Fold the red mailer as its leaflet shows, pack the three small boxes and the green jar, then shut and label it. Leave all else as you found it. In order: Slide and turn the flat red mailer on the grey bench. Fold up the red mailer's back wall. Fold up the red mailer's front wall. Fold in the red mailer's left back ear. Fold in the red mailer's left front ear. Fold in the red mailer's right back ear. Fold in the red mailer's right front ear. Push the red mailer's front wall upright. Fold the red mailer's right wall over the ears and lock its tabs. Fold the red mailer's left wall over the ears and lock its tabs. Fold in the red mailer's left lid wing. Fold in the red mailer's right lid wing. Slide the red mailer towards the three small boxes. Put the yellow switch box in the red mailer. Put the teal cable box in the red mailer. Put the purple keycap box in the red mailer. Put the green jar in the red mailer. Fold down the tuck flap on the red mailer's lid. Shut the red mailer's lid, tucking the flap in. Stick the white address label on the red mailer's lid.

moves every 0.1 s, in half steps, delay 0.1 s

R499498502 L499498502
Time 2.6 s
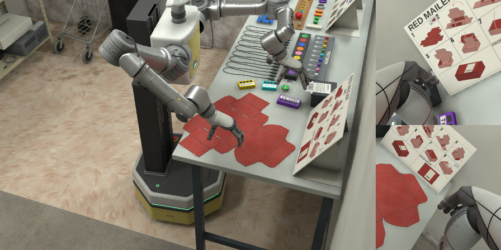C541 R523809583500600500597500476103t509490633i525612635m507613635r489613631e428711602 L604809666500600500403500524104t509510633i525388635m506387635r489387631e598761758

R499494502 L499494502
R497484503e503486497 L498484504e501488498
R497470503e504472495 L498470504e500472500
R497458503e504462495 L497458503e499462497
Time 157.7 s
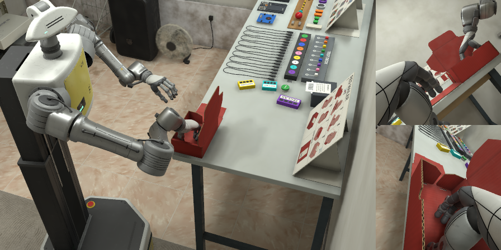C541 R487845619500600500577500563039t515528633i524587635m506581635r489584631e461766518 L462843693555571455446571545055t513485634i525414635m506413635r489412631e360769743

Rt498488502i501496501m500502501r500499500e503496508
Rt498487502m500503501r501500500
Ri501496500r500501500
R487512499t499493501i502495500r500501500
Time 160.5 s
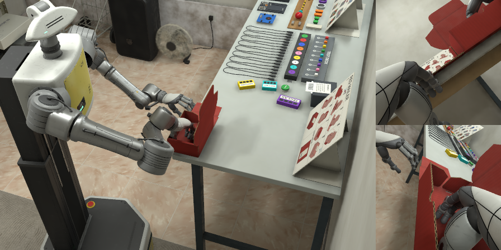C541 R479845622500600500574500568050t513517634i524584635m506583635r489585631e461767519 L487865685567565463443576531055t513485634i525414635m506413635r489412631e372801724

hold
hold
Rm501501500 L500498500
hold
hold
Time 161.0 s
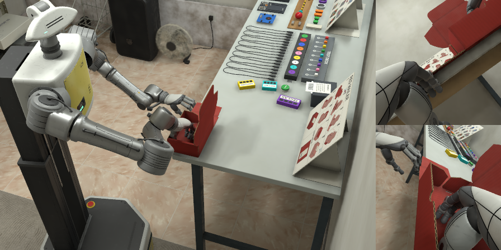C541 R479845622500600500574500568050t513517634i525584635m507584635r489585631e461767519 L488865685567565464443576531055t513485634i525414635m506413635r489412631e372801724

Rm501501501
L500500500
Rm500501501
hold
Ri501499501
L499492497
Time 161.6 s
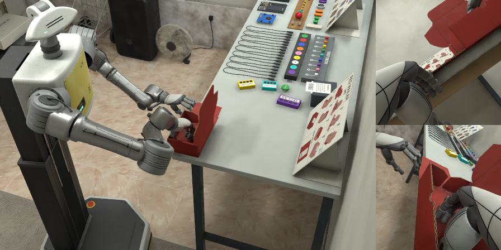C541 R479845622500600500574500568050t513517634i525584635m507584635r489585631e461767519 L488865685567565464443576531055t513485634i525414635m506413635r489412631e372801724

L501466498500502500500
Rt500502500 L500442500
L500438500500504500500
L502444501499508497500
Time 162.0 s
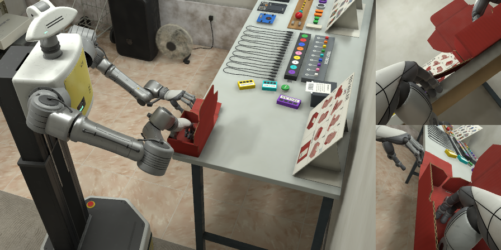C541 R479845622501600501574499568050t513517634i525584636m507584636r489585631e460767519 L488854685566565462444576533055t513485634i525414635m507414635r489412631e369797728

L507456499498514499500
Ri501500499 L512464498500520500500
L517472496502528501500m500498500
Rm500501500 L521476496502536501500
